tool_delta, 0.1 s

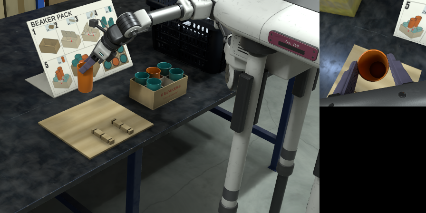R -203 854 1638, -64 76 10, 15 0 99, 54. Camera 1842, 3 52 85, 100 -6 0

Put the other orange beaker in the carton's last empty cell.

R466535472503499497495
